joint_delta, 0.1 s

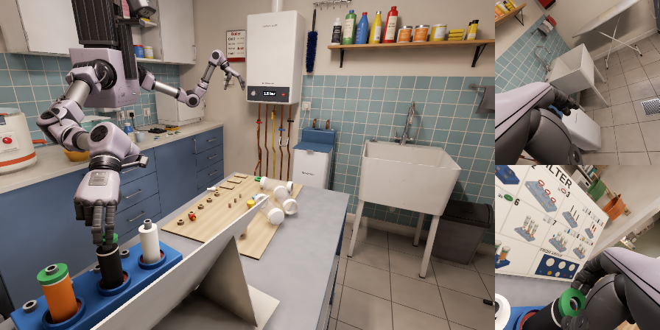R joints 8 62 63 18 -61 58, 381 -854 173, -7 -21 -97, 33 -93 18, 37, tips 15 21 124, 23 72 125, 5 73 125, -12 43 55, -28 40 51. L joints 57 26 95 27 -115 2, 592 425 424, 0 0 -100, -100 0 0, 96, tips 15 12 123, 26 -105 124, 5 -106 125, -16 -106 122, -40 -102 103. Torso joints 795. Base. Camera 680 -1317 496, 0 94 -33, 100 0 1

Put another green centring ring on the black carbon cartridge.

R503502495510502494486t501511498i500495499m500495499r500500500l500500500 Lt500500500 B500500500
